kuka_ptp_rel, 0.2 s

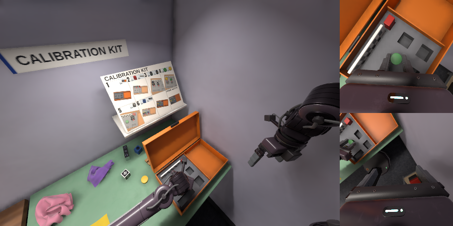R joints 22 124 -23 131 -71 26 122, 301 -412 324, 0 0 -100, 0 -100 0, 110. L joints 15 9 -67 97 2 -72 38, 388 -127 58, 42 -24 -88, -50 -87 0, 32. Torso joints 798. Base. Head -9 39. Camera 135 -14 741, 77 -12 -63, -15 -99 0

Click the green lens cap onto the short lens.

R: PTP_REL {A1 -0.01, A2 0.01, A3 -0.03, A4 -0.08, A5 0.01, A6 0.03, A7 -0.08}
L: PTP_REL {A1 0.04, A2 -0.09, A3 -0.03, A4 -0.13, A5 0.02, A6 0.01, A7 -0.01}
L: GRIP(0.4)
